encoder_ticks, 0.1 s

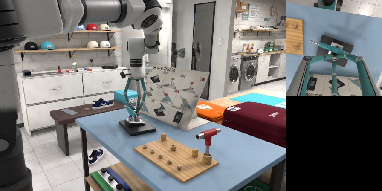R joints 100 -11 -126 54 -58 67 164, 556 194 103, 0 0 -100, 32 95 0, 18, tips 0 -15 199, 13 8 199, -14 8 199. Torso joints 445. Base. Camera 28 -695 437, 52 82 -25, 84 -54 0
3185,1921,613,2658,1391,2810,3910,18,0,-15,199,13,8,199,-14,8,199,445,0,0,2048

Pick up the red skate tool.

3189,1921,615,2660,1392,2812,3911,20,0,-17,200,15,9,200,-15,9,200,445,0,0,2048
